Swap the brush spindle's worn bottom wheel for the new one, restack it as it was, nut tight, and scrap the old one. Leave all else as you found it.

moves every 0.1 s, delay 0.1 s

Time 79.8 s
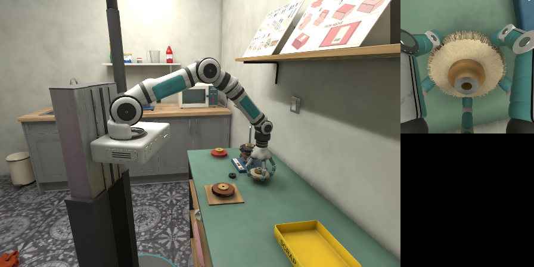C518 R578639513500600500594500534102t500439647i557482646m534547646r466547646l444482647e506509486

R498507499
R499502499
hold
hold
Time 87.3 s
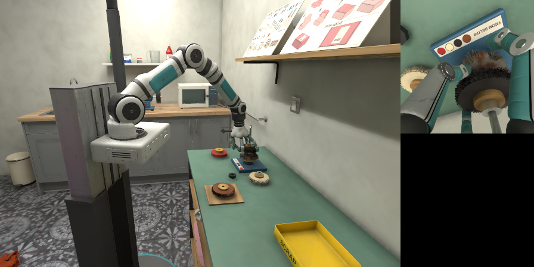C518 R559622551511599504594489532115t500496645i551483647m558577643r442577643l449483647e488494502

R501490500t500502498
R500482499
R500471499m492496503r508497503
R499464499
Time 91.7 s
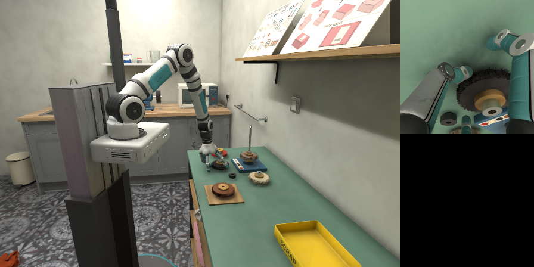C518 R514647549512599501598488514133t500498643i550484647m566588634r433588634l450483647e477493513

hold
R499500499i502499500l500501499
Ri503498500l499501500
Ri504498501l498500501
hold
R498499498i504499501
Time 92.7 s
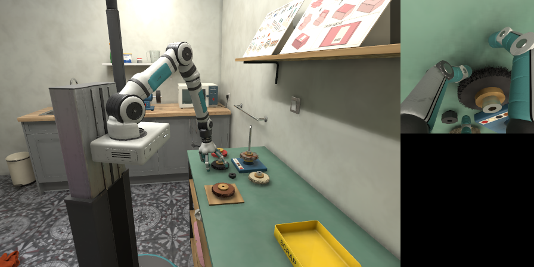C518 R513644549512599502598488513133t500497643i554483648m567589634r434587634l447483648e476491513

R512460501m499501501r501501501
R523457503500502500500r501501500
R535463505
R543473506499502501500
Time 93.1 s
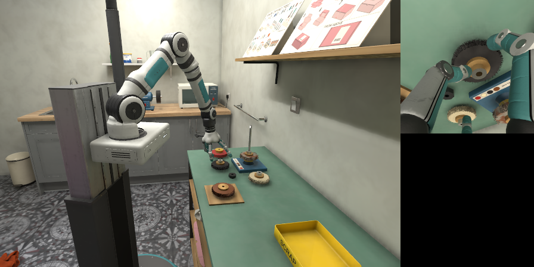C518 R520628550512599502599488511134t500497643i551484647m566590634r434589634l449483646e473483506

R550485506499502501500
R552494507500502500500
R547498506500502500500
R539498505500502500500
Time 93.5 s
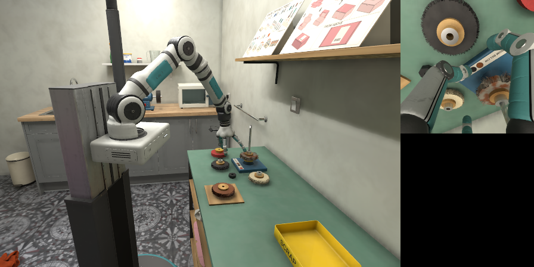C518 R541623553510599501599489509134t500497643i551484647m566590634r435589634l449483646e480487504

R526497503
R515498502
R506498500
hold
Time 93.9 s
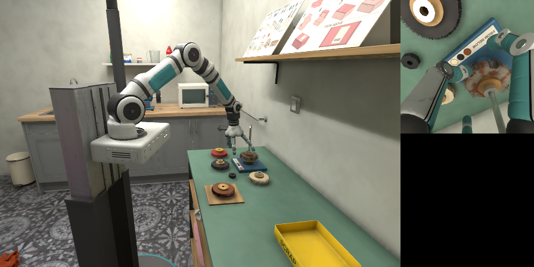C518 R552622555510599501599490507134t500497643i551484647m566590634r435589634l449483646e485493505

hold
hold
R501502500
R504507500
R509514500
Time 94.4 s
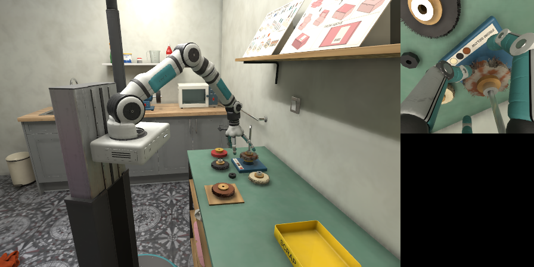C518 R552623555510599501599490507134t500497643i551484647m566590634r435589634l449483646e486493505

R512519500
R509521500
R504519500
R500514500
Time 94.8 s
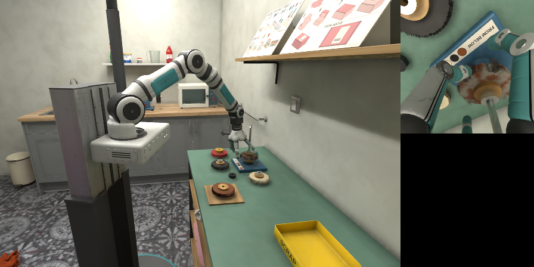C518 R557630555510599500599490507134t500497643i551484647m566590634r435589634l449483646e490500507

R499508499
R499503499
hold
R499499499
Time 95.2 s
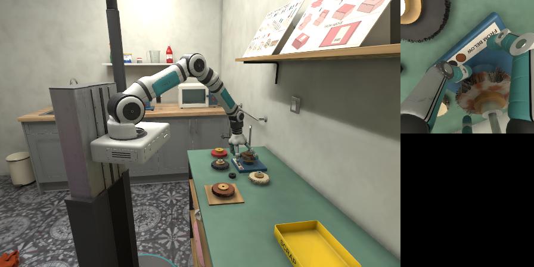C518 R557635555510599501599490507134t500497643i551484647m566590634r435589634l449483646e491504508

hold
Rm496495504r504495505
Rm492490507r508490507
Rm492490507r508490507
Rm492490506r508490506
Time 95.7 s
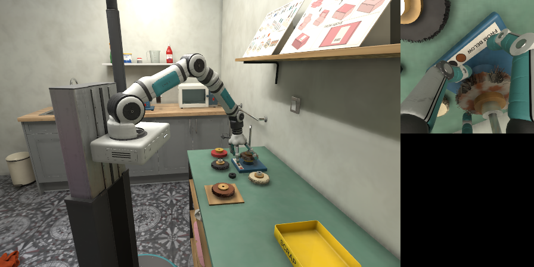C518 R557635555510599501599490507123t500497643i551484647m561583639r440583639l449483646e491504508

Rm492489506r508490506
R498499499r508490505
Rm491490505r508490505
Rm490491505
Rt500501501r508493504
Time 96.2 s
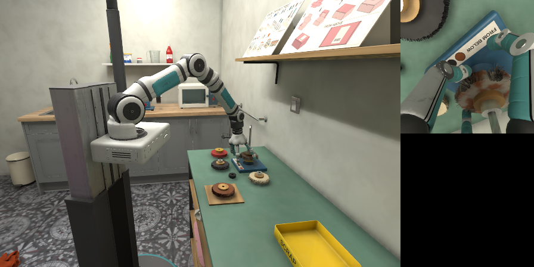C518 R558635555511599501599489507115t500497643i551484647m558577642r442577642l449483646e491503507

Rm491493504
Rt500501501
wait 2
R499499499
R502497500
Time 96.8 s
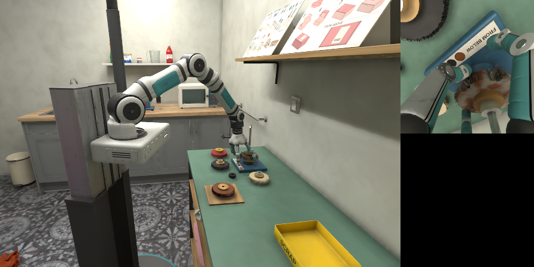C518 R558635555511599501599489507114t500497645i551484647m557576643r441577642l449483646e491503507

R502491500
R500484499t500502497
R499473499t500503494m492496503r509496503
R499465499t500503495
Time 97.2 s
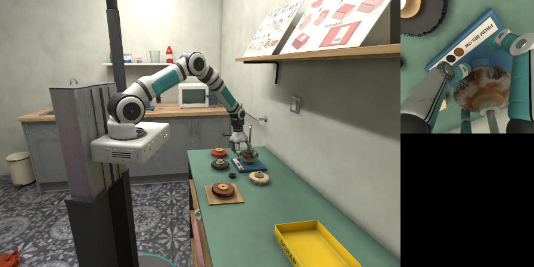C518 R558632555510599501599490507113t500495646i551484647m557574643r441575643l449483646e491502507

R499460499t500505494
R499460499t500506497
R499460499
R499460499
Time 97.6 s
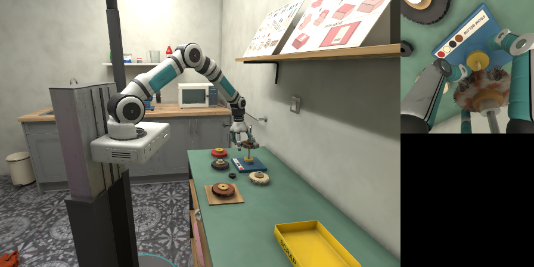C518 R558615555510599501599490507113t500496642i551484647m557574643r441576642l449483646e487493504

R499460499
R499460499
R499460500
R499460500
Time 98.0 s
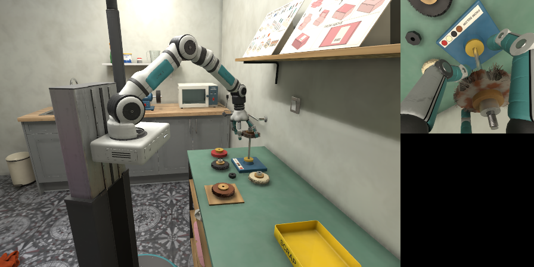C518 R558598555510599501599490507113t500496643i551484647m557575643r441576642l449483646e482486500

R499461499
R499461498
R499465495500501500500
R500471490500503500500
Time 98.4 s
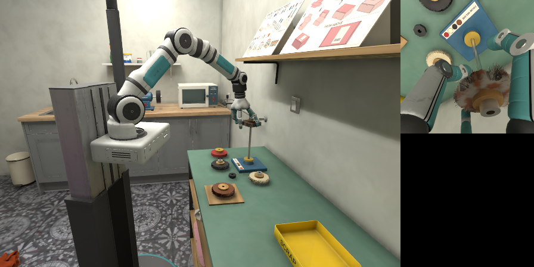C518 R558582555510599501599489507113t500496643i551484647m557575643r441576642l449483646e478480497

R503485479500506500500
R505500468500509500500
R507511458500512499500
R509516452500513499500
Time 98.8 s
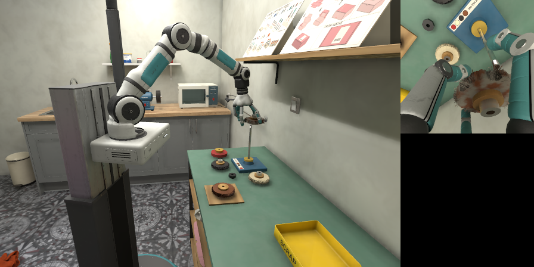C518 R561578545510599500599490497113t500496643i551484647m557575643r441576642l449483646e476476492

R509517449500514500500
R509518448500514500500
R509517448500514499500
R509517448500514499500
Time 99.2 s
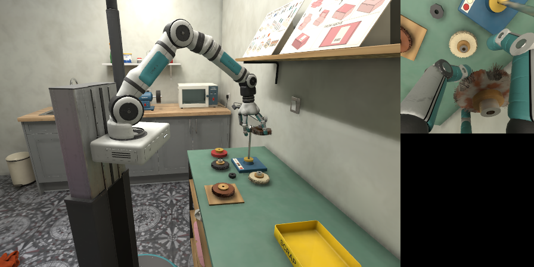C518 R565585526510599498597490479113t500496643i551484647m557575643r441576642l449483646e478475485

R509517449499514500500
R509517449499514500500
R509517449500514499500
R509517448500514499500
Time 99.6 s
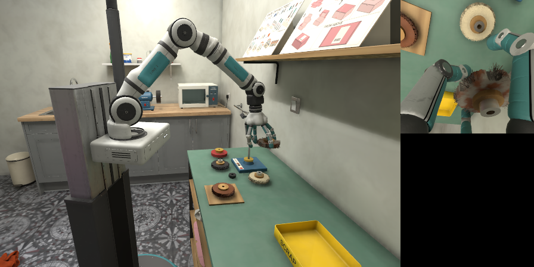C518 R570594502510599496590490457113t500496643i551484647m557575643r441576642l449483646e482475478

R508517448500514500500
R509517449499514500500
R509517449499514499500
R509517449500514499500
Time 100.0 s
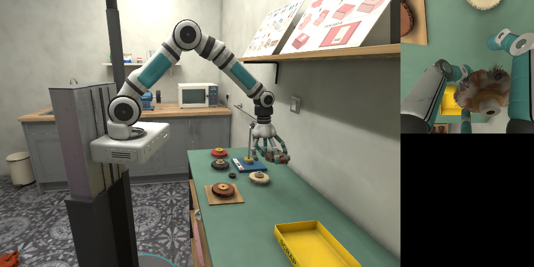C518 R574602480508599494579490439113t500496643i551484647m557575643r441576642l449483646e488478470

R509517448500514499500
R509517448499514499500
R509517449499514500500
R509517449500514500500
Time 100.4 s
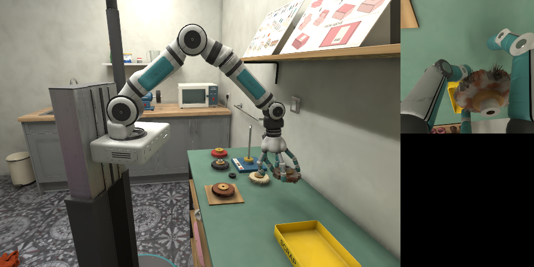C518 R579610458507599492564489424113t500496643i551484647m557575643r441576642l449483646e494483462

R510517449500514499500
R510517449499514499500
R509517449499514499500
R509517449499514499500
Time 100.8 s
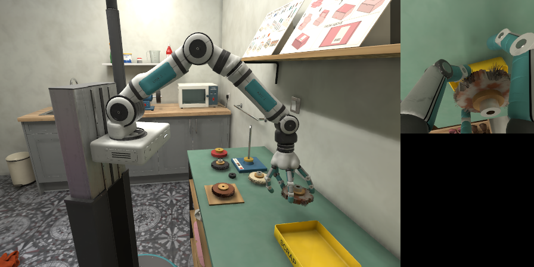C518 R584618437505599491547489413113t500496643i551484647m557575643r441576642l449483646e500490452

R509517448500515500500
R509517449500514500500
R508516453499513499500
R507513459499511499500
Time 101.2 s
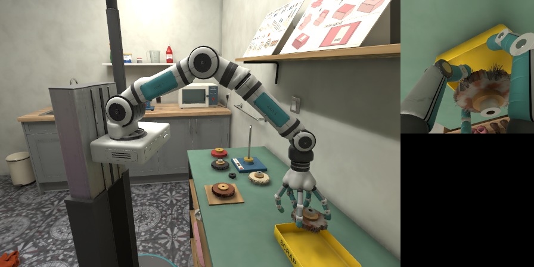C518 R587625418503599490530490405113t500496643i551484647m557575643r441576642l449483646e505501441

R505509471499508499500
R503505482499505500500
R501501492
R500499497
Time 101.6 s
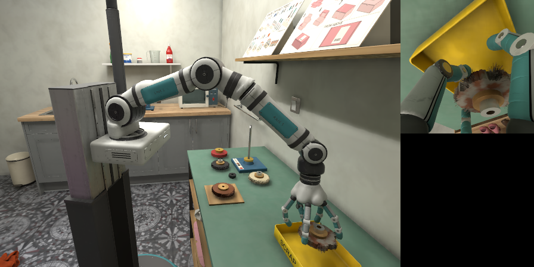C518 R590630404502599489517489402113t500496643i551484647m557575643r441576642l449483646e508510435

hold
R499499500500500499500
hold
hold
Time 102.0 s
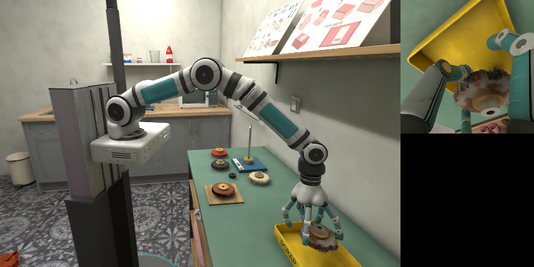C518 R590630404503599489517489402113t500496643i551484647m557575643r441576642l449483646e508510435

hold
hold
R499498501
hold
R499499501
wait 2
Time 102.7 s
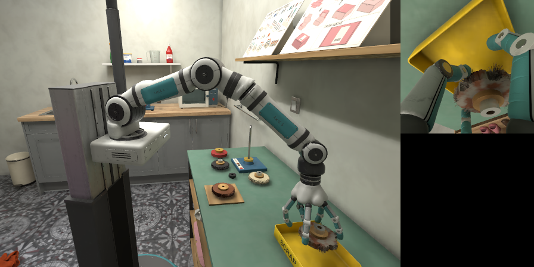C518 R590630404503599489517489402113t500496643i551484647m557575643r441576642l449483646e508510435

hold
R500503500499500500500
R500508501
R501516501499500499500
R501522500499500499500
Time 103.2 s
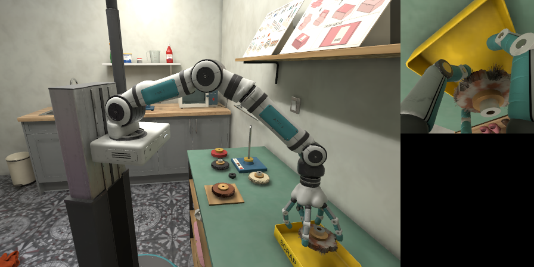C518 R591633404503599488517488402113t500496643i551484647m557575643r441576642l449483646e508511435

R500525500
R499524500
R498518500
R498512500
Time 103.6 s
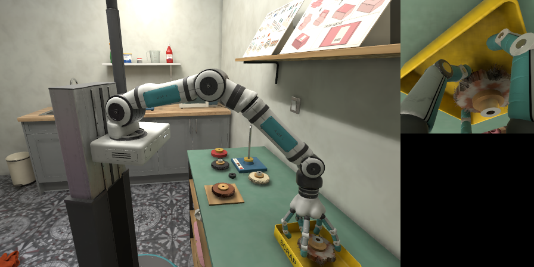C518 R591643404503599488517488402113t500496643i551484647m557575643r441576642l449483646e511518435

R499506500
R500503500
R499502500
Rl502501501
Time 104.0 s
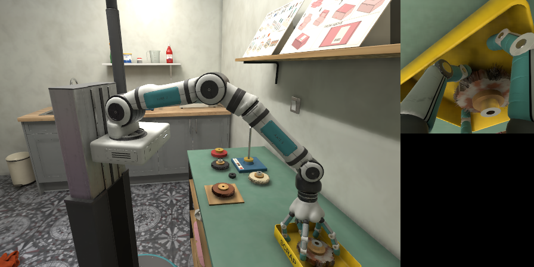C518 R591646405503599488517487402113t500496643i551484647m557575643r441576642l448483646e511521435

hold
Rl503500502
Rt500497500m504506496r496506496l504500502
Rt500495500m507509494r494509494
R499502499t500494500m507510493r493510493l504500501
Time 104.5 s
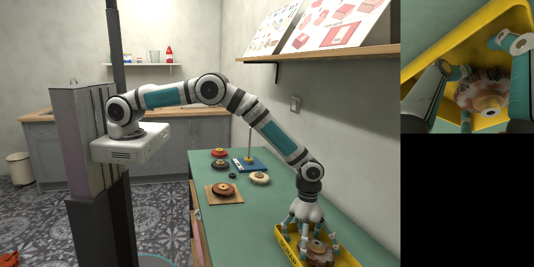C518 R591646405503599488517488402117t500495643i551484647m559577642r440578641l449484647e511521435

Rt500498501m507509493r494508494l504500500
Rt500502500m504506495r497504496l504500499
Rt500503500m502503497r499501498l503500498
Rl501500498
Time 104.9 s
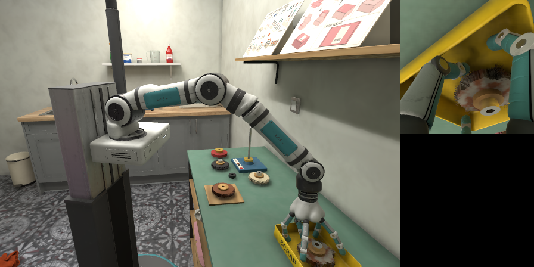C518 R591646404502599488517488402135t500493643i551484647m566587634r434587634l451484647e511522434

Rl500500498
Rl498500500
Ri500499501l496500501
R498501500l497501502
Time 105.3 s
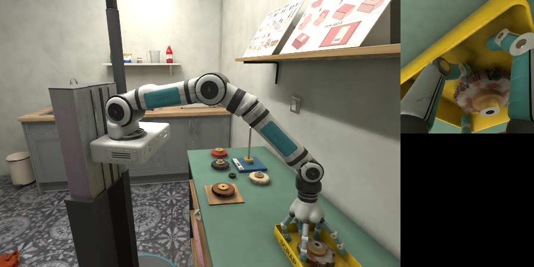C518 R591646404504599488517487402133t500494643i550484647m566587634r435586635l451484645e511521434

Ri501499501
Rl499502502
R498501500i502499500l498501502
R498497501
R497491503i500500499l496500501
R498479502t500499500m500501499r499502499l497499500
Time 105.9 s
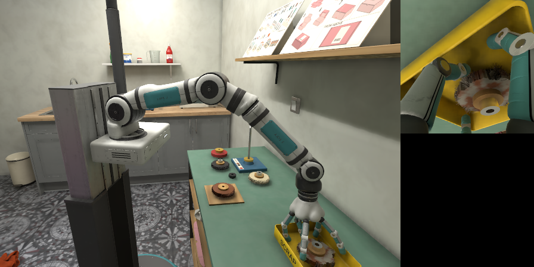C518 R591645405503599488517487402133t500494643i552483647m566587634r435586635l449485648e511521435

R499469501t500496502m500502500r500502500l500499499
R499472500t500494503m499502501r501502501
R498481500m499501501l502499499
Rt500496502m499501501r500502500
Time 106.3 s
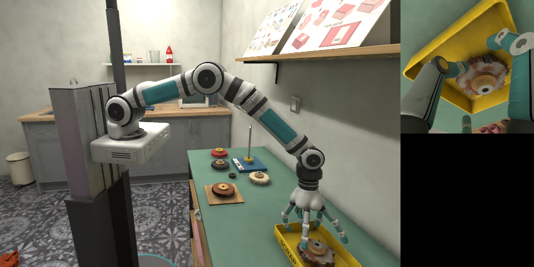C518 R591636405504599488517487402137t500490645i551483646m566589634r434588634l449484647e509513436

R499497499
hold
hold
R499495497501500500500t500489500i499501500m487481512r514482512l502501500
R500492494502501500500t500483500i495502500m485479512r516479512l505502500
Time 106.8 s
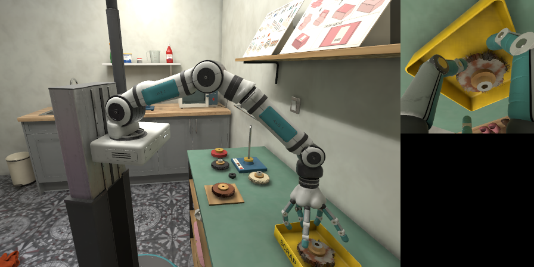C518 R591634405503599488517487402141t500487647i551483646m565590635r434590634l450483647e509512436

R502488486504501501500t500485500i492503500m485479509r516479510l508503500
R503488478506502502500i490503500m490486503r510486504l510503500
R503491472506502501500i489504500m492489501r508489501l511504500
R502496472506502501500i489504500m493491500r507490500l511504500
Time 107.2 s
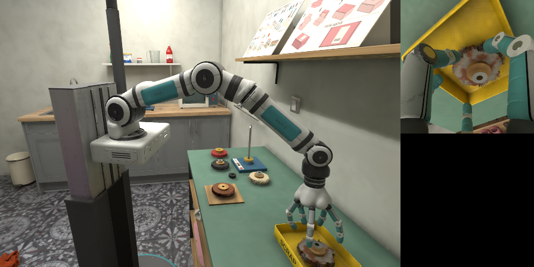C518 R592629400502600493515493401114t500470647i544486646m549567646r451567646l457486647e508514432

R502498478505501501500i489504500m493491500r507491500l511503500
R501500487i495501500m493491500r507491500l505501500
R500500494501501500500i495501500m493491500r507491500l504501500
Rm493491500r507491500
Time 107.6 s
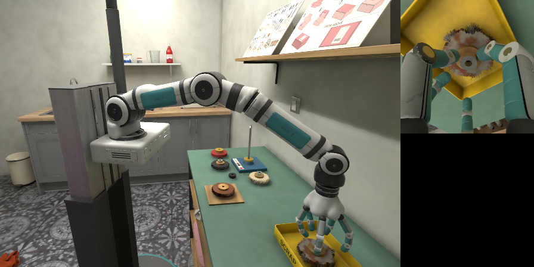C518 R593629391500600500514500401095t500469647i532490647m540555646r460555647l469490647e508521426

Rm493491500r507491500
Rm493490500r507490500
Rm493490500r507490500
Rm493490500r507490500
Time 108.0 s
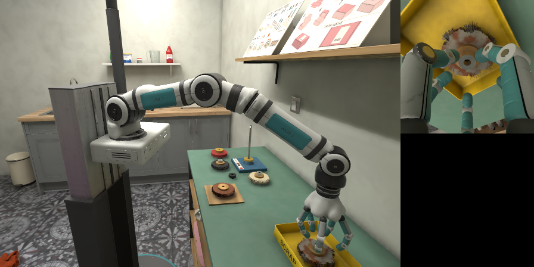C518 R593629391500600500513500401077t500469647i530490647m532544646r468544647l470490647e508521425

Rm493490500r507490500
Rm493490500r507490500
Rm493491500r507490500
Rt500502499i497501499m499499499r501498499l503501499
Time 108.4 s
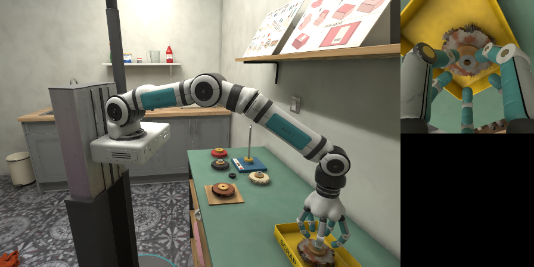C518 R593629391500600500513500401058t500469647i530490647m524533646r476533647l470490647e508521426

R498503500t500499500i500501500m500499500r500499500l500501500
R498507499t500499500m499498500r501498500
R498513498i501500500l499500500
R499516499m497497500r503496500
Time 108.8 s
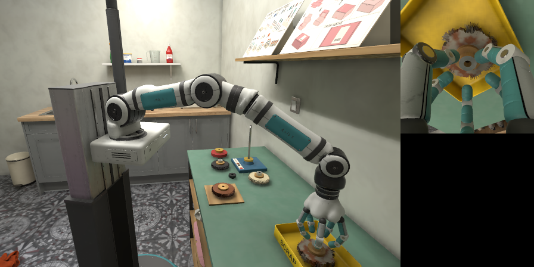C518 R593631390500600500513500401052t500469646i529491646m521529646r479529646l471491646e508522425

R499514500t500501500i498500500m499499500r501499500l502500500
R499509500t500505498i493502498m497495498r504495498l507502498
R499503500t500500501i501500500m499498500r501499500l499500500
Rt500499501
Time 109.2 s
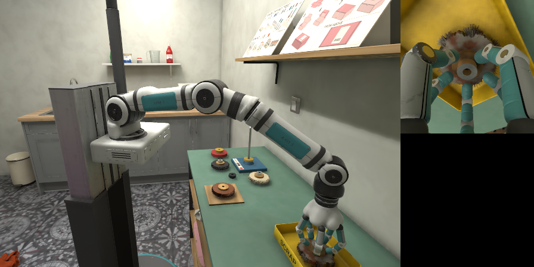C518 R593636390500600500513500401046t500470646i527491646m519526646r481525646l473491646e509527425

Rl496499501
R499499500t500499500i502499501
Rt500503499i499500500r501499500l501500500
Rt500506499i496501500m497497500r503496500l504501500
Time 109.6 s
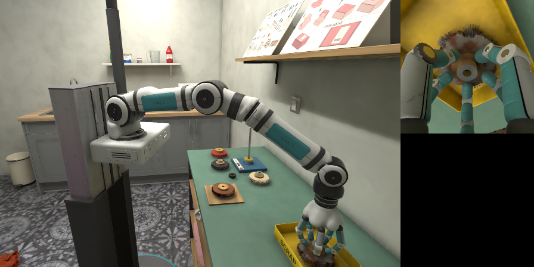C518 R593637390500600500513500401045t500469647i530491646m518525646r482525646l471491646e509527425

Rt500505500
Rt500504500i496501500m497497500r503496500l504501500
Rt500504500i496501500m498496500r503496500l504501500
Rt500505500i496501500m498496500r503496500l504501500
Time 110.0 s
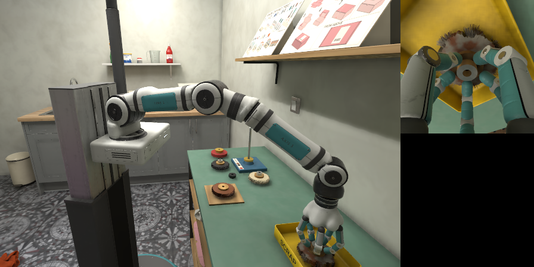C518 R593637390500600500513500401036t500475646i526492646m516522646r485521646l474492646e509527425

Rt500504500i496501500m498496500r503496500l504501500
Rt500504500i496501500m497496500r503496500l504501500
Rt500499500i496501500r500500499l504501500
Rt500499500i496501500m497496500r499500499l505502500
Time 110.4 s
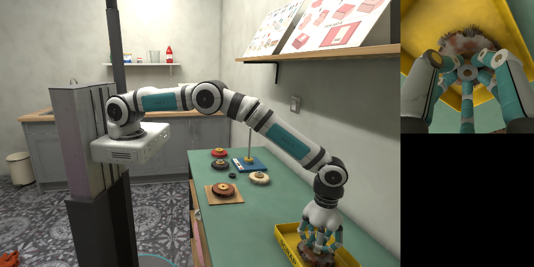C518 R593637390500600500513500401027t500479647i521493647m513518647r488518647l479493647e509527425

Ri500501500m499500500l505502500
Rt500504498i497501498m498497498r503496498l503501498
Rt500508497i490503495m494492495r507491496l509503495
Rt500512494i484505491m490487491r510486492l515505491
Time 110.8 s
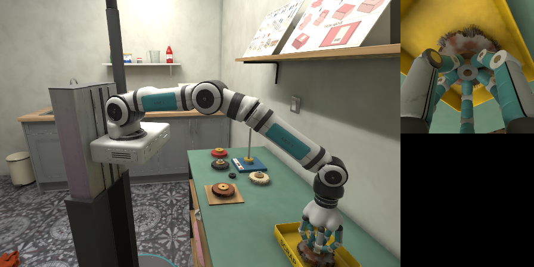C518 R593637390500600500513500401026t500479646i520494647m512517647r487517646l481494647e509527425

Rt500512494i484506491m490486491r510486492l516505491
hold
hold
R499494500r510487491
R499489500
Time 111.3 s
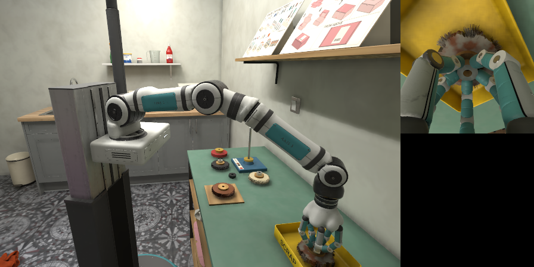C518 R593637390500600500513500401024t500480646i519493646m512516646r488516646l482494646e509527425

R499480501
R497474503
R491476511
R483484520
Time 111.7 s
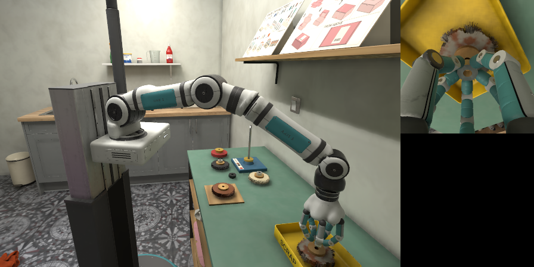C518 R593630391500600500513500401024t500480646i519493646m512516646r488516646l482494646e508521425

R474492531
R467496539
R462499545
R461499547
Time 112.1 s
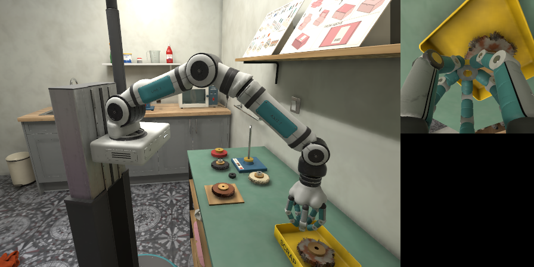C518 R585626400501600500513500401024t500480646i519493646m512516646r488516646l482494646e504505431

R460500548
R460500547
R460500547500501501500
R460499547
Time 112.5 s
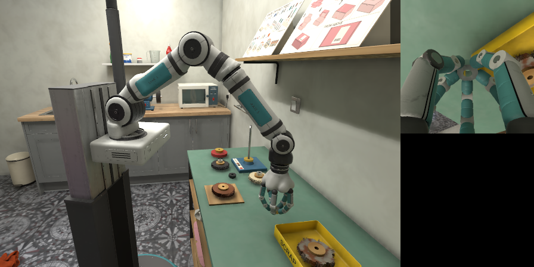C518 R567626423501600500513500401023t500480646i519493646m512516646r488516646l482494646e497490441

R460499548
R460500547i486507492m490488492r510486491l515503492
R461500547
R461500547
